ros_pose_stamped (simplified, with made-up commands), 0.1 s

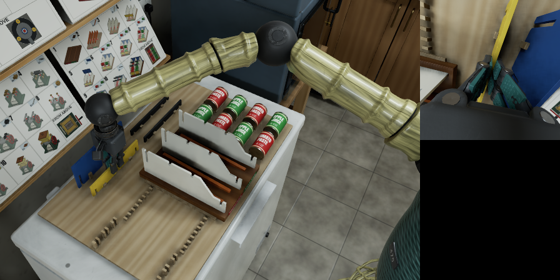R 954 -228 903, 0 -1 -100, 92 -39 0, 5. Camera 600 485 1884, 6 -66 -75, -99 -14 4
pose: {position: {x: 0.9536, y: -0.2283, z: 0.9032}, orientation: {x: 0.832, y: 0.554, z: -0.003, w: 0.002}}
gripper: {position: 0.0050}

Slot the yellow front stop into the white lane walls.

pose: {position: {x: 0.9540, y: -0.2289, z: 0.9236}, orientation: {x: 0.832, y: 0.555, z: -0.003, w: 0.002}}
gripper: {position: 0.0000}
